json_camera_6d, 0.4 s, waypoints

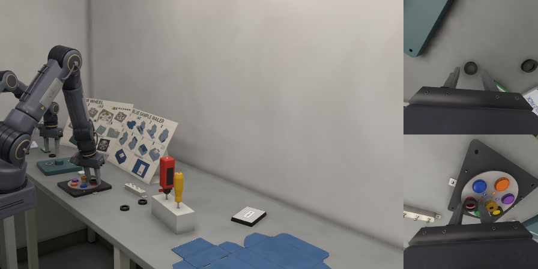R -455 188 1726, 5 88 48, -95 -11 29, 34. L -781 82 2136, -4 97 24, -95 -11 30, 51. Base. Camera 651, 4 -97 -24
{"right": {"position": [-0.455, 0.188, 1.726], "rotation": [-0.310, 0.471, -0.826, -0.950, -0.108, 0.294], "gripper": 0.034}, "left": {"position": [-0.781, 0.082, 2.136], "rotation": [-0.316, 0.212, -0.925, -0.948, -0.112, 0.298], "gripper": 0.051}, "base": [0.000, 0.000, 0.000]}

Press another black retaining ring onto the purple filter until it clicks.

{"right": {"position": [-0.456, 0.193, 1.727], "rotation": [-0.310, 0.472, -0.825, -0.949, -0.108, 0.295], "gripper": 0.024}, "left": {"position": [-0.782, 0.101, 2.140], "rotation": [-0.315, 0.213, -0.925, -0.948, -0.111, 0.298], "gripper": 0.051}, "base": [0.000, 0.000, 0.000]}
